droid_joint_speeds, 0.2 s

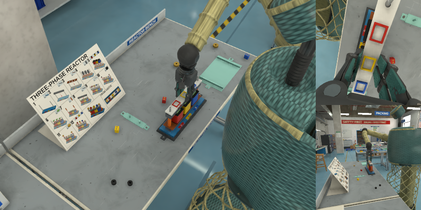R joints 114 33 57 138 -90 -62 2, 463 -53 162, 0 0 -100, 99 12 0, 35. Torso joints 703. Base. Camera -100 744 1253, 43 -47 -77, -74 -68 0

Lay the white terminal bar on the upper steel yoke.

[-0.03, -0.02, -0.03, -0.01, -0.05, 0.02, 0.03, 0.81, 0.000, 0.000, 0.000, 0.00]
